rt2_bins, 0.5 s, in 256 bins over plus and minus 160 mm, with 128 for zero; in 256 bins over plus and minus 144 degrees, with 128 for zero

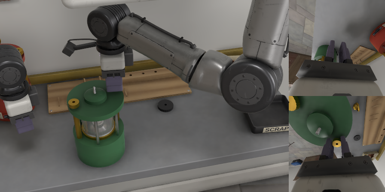R 176 61 200, 0 0 -100, 99 -11 0, 24. L 151 290 131, 1 0 -100, 98 21 1, 16. Base. Camera -558 140 786, 74 -16 -65, -21 -98 0

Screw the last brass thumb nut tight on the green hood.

0 128 128 128 128 128 110 218 128 128 128 128 128 128 210 128 128 128
